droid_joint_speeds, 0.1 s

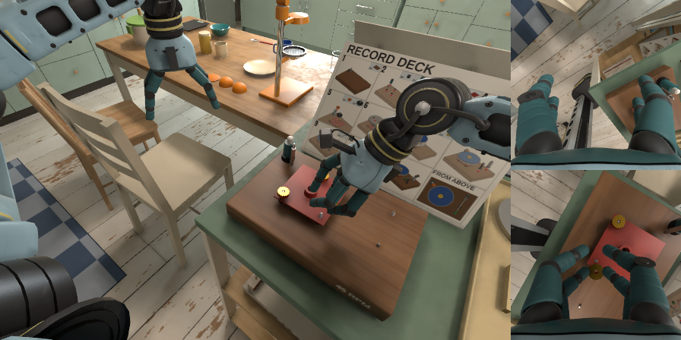R joints 106 21 -101 92 -58 66 -134, 437 53 125, -13 40 -91, 95 32 0, 17, tips 19 -17 131, 19 17 131, -19 17 131, -19 -17 131. L joints 126 65 -108 90 -76 105 -20, 468 379 215, -1 1 -100, 71 -70 -1, 112, tips 19 66 131, 19 -66 131, -19 -66 131, -19 66 131. Torso joints 650. Base. Camera 126 37 491, 62 31 -72, 45 -89 0

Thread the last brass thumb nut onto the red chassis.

[-0.11, 0.01, -0.04, 0.06, -0.10, -0.16, 0.01, 0.85, 0.000, 0.000, 0.000, 0.000, 0.000, 0.000, 0.000, 0.000, 0.000, 0.000, 0.000, 0.000, 0.00, -0.01, 0.00, 0.01, 0.00, 0.00, 0.01, 0.00, 0.000, 0.000, 0.000, 0.000, 0.000, 0.000, 0.000, 0.000, 0.000, 0.000, 0.000, 0.000, 0.000, 0.000, 0.003, 0.00]
